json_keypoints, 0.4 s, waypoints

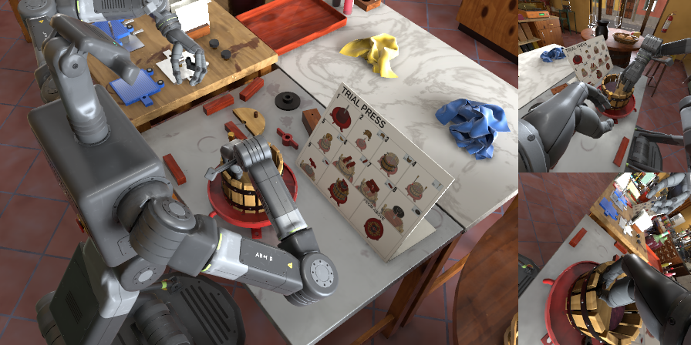R 306 -3 160, 11 2 -99, 10 99 3, 4, tips 15 36 124, 24 54 126, 6 56 125, -10 43 56, -22 42 51. L 319 250 300, -47 -47 -75, -71 71 0, 21, tips 15 -29 124, 23 -65 125, 6 -65 125, -10 -40 66, -21 -39 60. Base. Camera -122 -719 1185, 36 51 -78, 81 -58 0
{"right": {"points": [292.1, -5.6, 279.5, 304.5, -15.0, 159.9, 307.0, 9.0, 160.7], "thumb": [15.3, 35.8, 124.1], "index": [24.4, 53.7, 125.9], "middle": [6.3, 56.0, 125.4], "ring": [-9.8, 42.7, 55.8], "little": [-21.7, 41.6, 50.9]}, "left": {"points": [375.4, 306.3, 389.7, 304.4, 264.2, 300.1, 333.8, 234.8, 300.3], "thumb": [15.0, -28.5, 124.0], "index": [23.3, -65.0, 125.1], "middle": [6.1, -65.1, 125.3], "ring": [-9.6, -40.4, 66.4], "little": [-21.2, -38.9, 59.8]}, "base": [0.0, 0.0, 0.000]}

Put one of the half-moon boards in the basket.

{"right": {"points": [292.8, -5.8, 274.1, 305.2, -13.0, 154.6, 307.1, 6.9, 155.2], "thumb": [16.7, 49.7, 119.2], "index": [22.3, 47.3, 123.0], "middle": [5.7, 47.0, 120.6], "ring": [-10.0, 42.6, 55.7], "little": [-21.3, 41.1, 51.4]}, "left": {"points": [375.4, 306.3, 389.7, 304.3, 264.4, 300.1, 333.8, 234.9, 300.2], "thumb": [15.1, -28.4, 124.0], "ring": [-9.6, -40.4, 65.5], "little": [-21.1, -38.9, 59.9]}, "base": [0.1, 0.1, 0.000]}
